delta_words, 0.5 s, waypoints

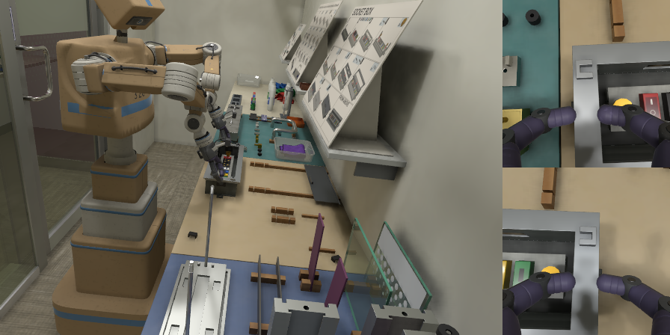R -40 558 1133, 48 88 -1, -2 0 -100, 19, tips 0 -18 130, 0 17 131. L -32 558 1499, 48 88 -1, -3 0 -100, 19, tips 0 18 130, 0 -17 131. Base. Camera 627, 5 40 91, 99 -12 0

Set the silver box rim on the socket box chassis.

R down 1 near 2 tipaway 0 close 14t500501500i500498499 L left 1 down 1 tipaway 0 close 15t500499500i500502499 B500500500
